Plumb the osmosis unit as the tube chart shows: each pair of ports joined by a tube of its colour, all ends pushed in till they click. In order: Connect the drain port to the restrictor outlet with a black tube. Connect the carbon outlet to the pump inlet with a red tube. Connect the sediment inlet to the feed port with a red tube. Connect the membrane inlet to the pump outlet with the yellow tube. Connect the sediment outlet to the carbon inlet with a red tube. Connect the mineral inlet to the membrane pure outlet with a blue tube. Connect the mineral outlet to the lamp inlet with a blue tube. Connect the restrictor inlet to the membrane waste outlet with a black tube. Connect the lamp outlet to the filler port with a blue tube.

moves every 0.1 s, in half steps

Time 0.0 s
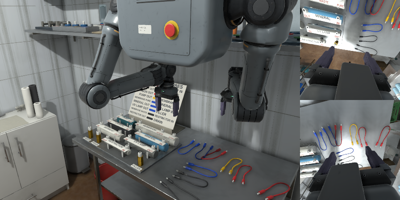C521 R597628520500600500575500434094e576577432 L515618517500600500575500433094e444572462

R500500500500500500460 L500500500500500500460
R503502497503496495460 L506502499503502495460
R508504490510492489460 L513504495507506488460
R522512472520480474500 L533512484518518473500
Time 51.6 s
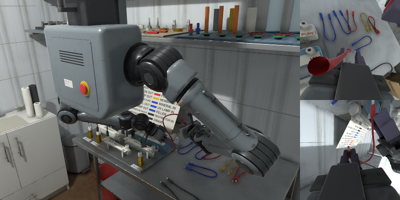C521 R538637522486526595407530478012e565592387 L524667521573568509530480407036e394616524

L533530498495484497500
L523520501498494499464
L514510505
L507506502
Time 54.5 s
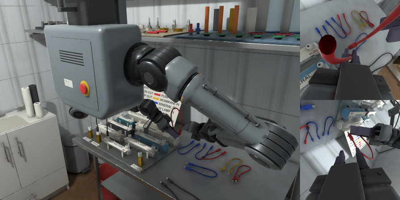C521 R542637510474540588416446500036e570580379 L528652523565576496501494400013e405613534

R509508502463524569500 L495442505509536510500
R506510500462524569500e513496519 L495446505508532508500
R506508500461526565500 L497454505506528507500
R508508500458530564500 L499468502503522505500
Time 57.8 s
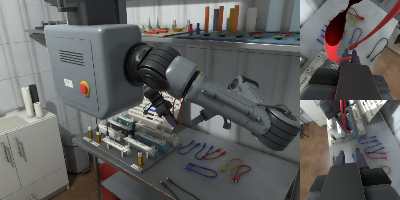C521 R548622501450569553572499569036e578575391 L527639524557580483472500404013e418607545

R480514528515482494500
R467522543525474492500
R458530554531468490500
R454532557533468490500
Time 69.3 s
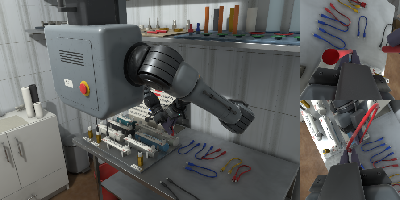C521 R516642536475586545586499550012e569588437 L522662552551576460451488414013e421601553

R378508615514536507500 L426460634525490502500
R378514606512532507500e413536583 L421464623521492503500
R380524588510520506500e415524575 L409472599515496502500
R385534568505510503500e419518563 L401482574
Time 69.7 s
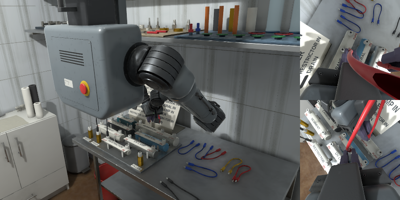C521 R490646558481581556595500533012e551596455 L503655576551582474455500411013e405593560

R393540551502504501500e423512554 L398490554502498500500
R409538541e431506546 L409492541e436482499
R440526525 L440496525500500500500
R470514514 L472498513
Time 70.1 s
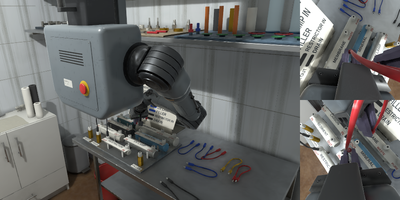C521 R473653566481580556595500531012e536598465 L486653584552582474456500410013e392588561

R493506504 L493498504
hold
hold
B500501500
B501506500
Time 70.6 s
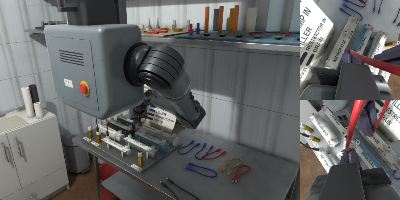C521 R472653566481580556595500532012e535598466 L486653584552582474455500410013e391588561

B503516500
B506528500
B508539500
B510548499
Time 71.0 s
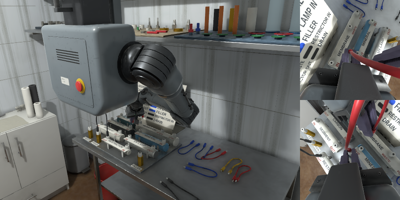C521 R466653575481580556595500532012e528598475 L479653593552582474455500410013e384588570

B511555499
B512560499
B512562500
B512563500
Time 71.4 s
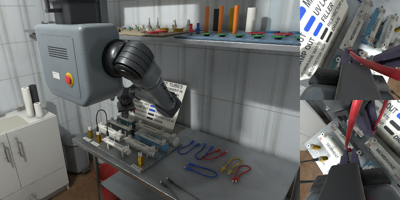C521 R450653596481580556595500531012e513598496 L464653615551582474455500411013e369588591

B512561499
R500500500 B512557499
B510551500
B508544500
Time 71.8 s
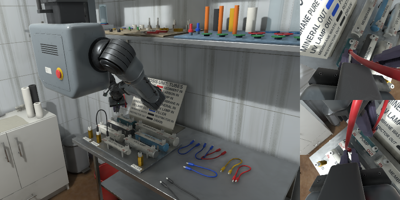C521 R435653617482580557595500531012e497598517 L448653636551582474455500411013e353588612

B507535499
L501502498 B505524499
B503512500
hold
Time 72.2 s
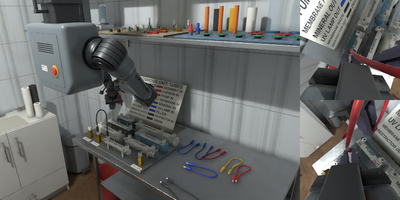C521 R428653627482580557595500531012e490598526 L441653645551582474455500411013e346588622

hold
hold
hold
hold
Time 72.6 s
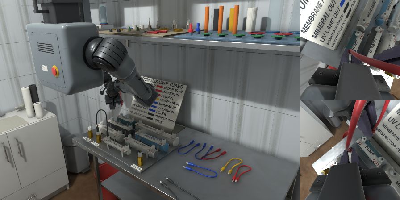C521 R428653626482580556595500531012e490598526 L442653644551582474455500411013e347588621

hold
R498504500 L498504500
R497510503 L497510503
R493524504 L493524504
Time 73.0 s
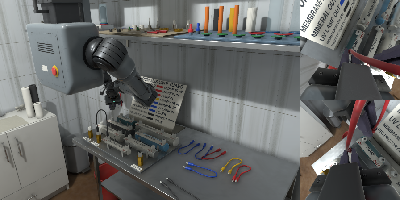C521 R428655627482580556595500531012e490598526 L441655645551582474455500411013e347588621

R491536504 L491536504
R493540504 L493542504
R496538501 L497538503
R500528500 L500526502
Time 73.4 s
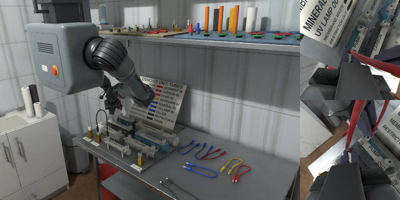C521 R426663627482581556595500531012e487599526 L440663646551582474455500411013e348590620

R500516500 L500514500
hold
hold
L500500500
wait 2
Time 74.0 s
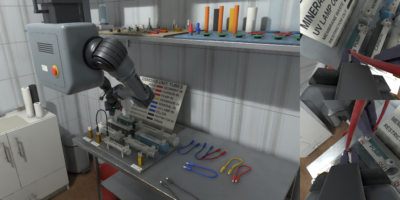C521 R426665627482580556595500531012e486599526 L440665646551582474455500411013e348590620

R501500498
R501500496502500501500 L500502502
R501504496 L499508502500500498500
R501508496502500501500 L500514500
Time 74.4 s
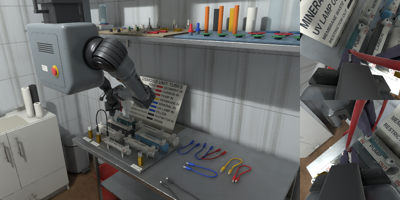C521 R427665626481580557595500531012e487600525 L439666646552581474455500411013e348591620

R501512498 L498524499
R502516500 L500530498
R500516500 L497534497500498502500
R500516500 L494536493501498504500
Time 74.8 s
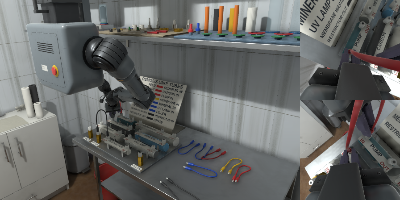C521 R427667627481579558595500531012e487600524 L439669646553580473455500411013e349592619

R500516498 L494538491
L493540489502498508500
hold
hold
L491532490
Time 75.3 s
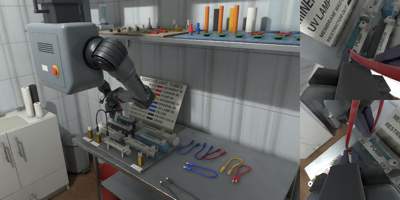C521 R426667627480578559595500531012e487600524 L439670646553580473455500411013e349592619

hold
R500514494498500499500 L491530490
R502510493 L494524493
R502506493 L497516495501500506500
R502494493 L498508499503500503500
R500482494 L500502500
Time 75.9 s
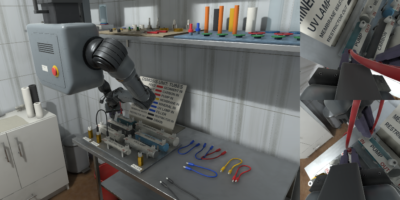C521 R427667627481579559595500531013e487601524 L439670646553580473455500411013e349592619

R500478498e508490506
R500486500 L500500500
R502494500
R500498500
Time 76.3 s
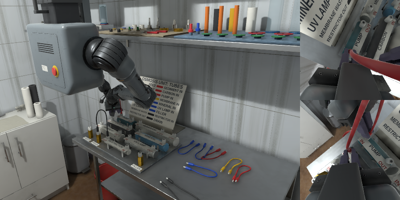C521 R427664626481579558595500531012e489599525 L439670646552581474455500411013e350592619

hold
hold
hold
R500500500502500501500
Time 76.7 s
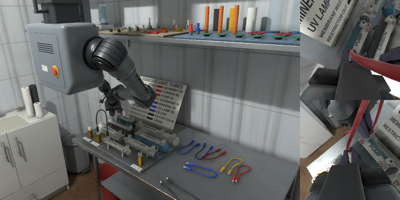C521 R427664626481579558595500531012e488599525 L440670646552581474455500411013e350592619

R500502500504500501500
R500506498504500501500
R500508500504500501500
R500514500
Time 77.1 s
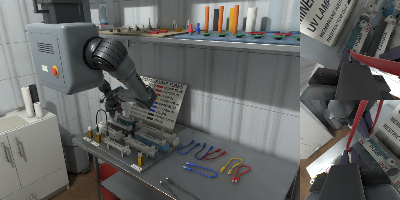C521 R427665626480577561595500531012e489600524 L440670646552581474455500411013e350592619

R500518500
R500520500
R500518500
R500516500
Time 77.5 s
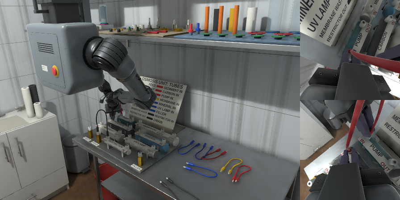C521 R427668626480576561595500531012e488600524 L440670646552581474455500411013e350592619

hold
hold
R500500500500500500500
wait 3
R500500500500500500510
R500500500500500500507
hold
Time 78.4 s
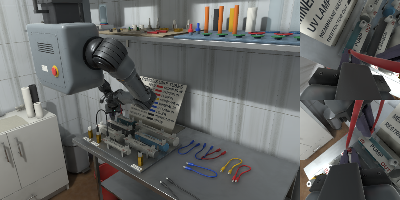C521 R427668626480576561595500531012e488601523 L439670646552581474455500411013e350592619

hold
hold
hold
hold
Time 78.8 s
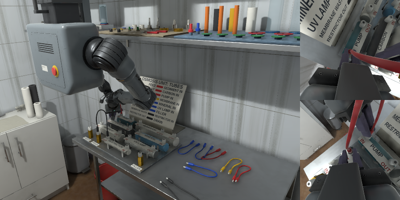C521 R427668626480576561595500531019e488601523 L439670646552581474455500411013e350592619

R499504502496500499500
R499508504491500498500
R497504505489500497500
R499500504489500497500
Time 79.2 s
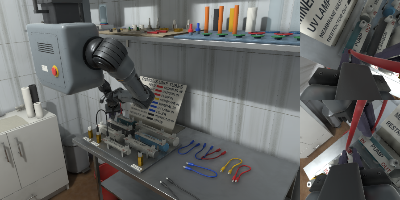C521 R426669627481580557595500531019e486600526 L439670646552581474455500411013e350592619

R499498502493500498500
R500500500
hold
R500500500500500500481
hold
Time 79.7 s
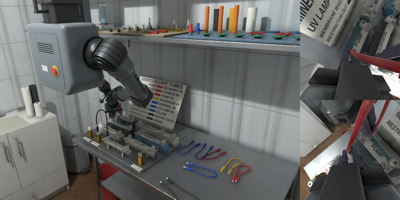C521 R426669627482582555595500531019e484599527 L439670646552581474455500411013e350592619

hold
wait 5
R500502500
R500506500
R500516500
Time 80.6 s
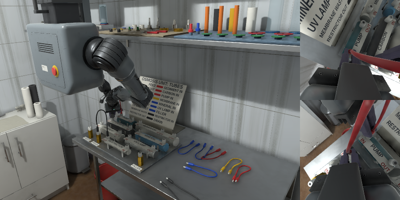C521 R426669627482582555595500531012e484599527 L439670646552581474455500411013e350592619

R500526500498500499500
R500536494496500499500
R503544489494500500500
R504546484493500498500
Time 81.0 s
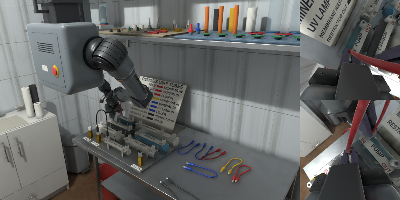C521 R426670627481581555595501531012e484600527 L440670646552581474455500411013e350592619

R504540483491500496500
R504540483
hold
hold
R503528487491498496500
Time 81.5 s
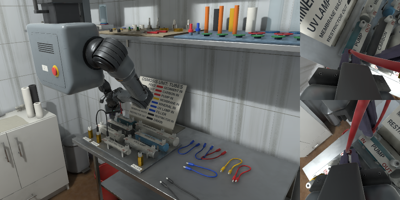C521 R426670627482581556595500531012e484600526 L440670646552581473455499411013e350592619

R502518491493498498500 L500498500
R501506496 L500496500
R500496500496500499500
R500492500
